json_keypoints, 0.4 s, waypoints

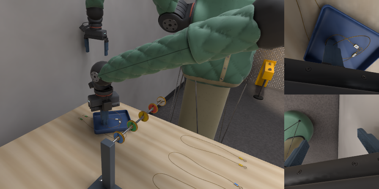R 200 -629 185, 0 0 -100, 0 -100 0, 110. L 547 -372 17, 0 0 -100, -76 64 0, 0. Camera 1076 -40 473, -84 -29 -47, -36 93 7
{"right": {"points": [200.0, -628.8, 304.8, 199.7, -563.5, 185.0, 199.7, -693.5, 184.7]}, "left": {"points": [547.3, -371.7, 136.8, 539.6, -365.2, 16.8, 554.9, -378.1, 16.8]}}

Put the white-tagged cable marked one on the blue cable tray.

{"right": {"points": [199.6, -628.3, 305.1, 199.4, -563.2, 185.2, 199.4, -693.2, 185.0]}, "left": {"points": [546.5, -371.5, 136.2, 532.8, -359.9, 16.2, 560.1, -383.0, 16.2]}}
